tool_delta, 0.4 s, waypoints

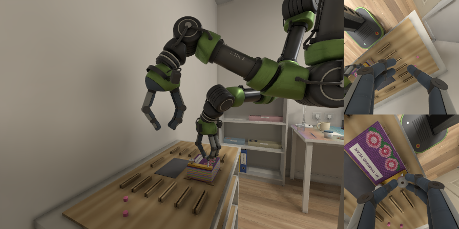R 133 238 607, 3 100 -2, 59 -4 -80, 14, tips 0 -16 144, 12 15 146, -12 15 146. L -21 72 415, 1 100 1, -94 1 -34, 23, tips 0 20 146, 12 -20 147, -12 -20 146. Base. Camera 357, 0 11 99, 100 3 0

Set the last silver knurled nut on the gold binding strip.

R501500510500500500486t500512496i500488495m500490496 L500500500500500500499t500500499i500500500m500500501 B500500500
